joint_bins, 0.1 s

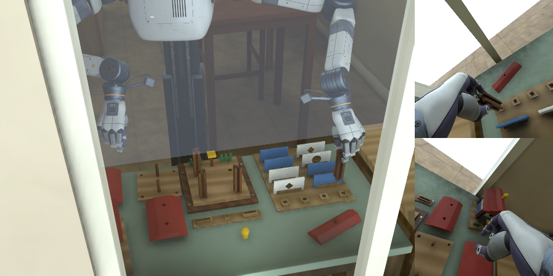R joints 68 38 -87 111 34 -77 78, 548 -107 200, 0 0 -100, 100 0 0, 11, tips 15 28 125, 15 65 125, 6 43 74, -10 40 66, -21 39 59. L joints 34 80 -57 93 50 -40 51, 518 539 150, 0 0 -100, -94 -35 0, 6, tips 14 -34 124, 18 -67 125, 6 -44 75, -10 -40 66, -21 -39 60. Torso joints 831. Base. Camera 1729 257 1066, -81 -8 -57, -6 100 -4

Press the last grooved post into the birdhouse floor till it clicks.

128 128 128 128 128 128 128 29 128 128 128 128 128 128 128 128 128 128 128 128 128 128 128 125 128 129 143 116 118 144 0 128 128 128 128 128 128 128 128 128 128 128 128 128 128 128 128 128 128 128
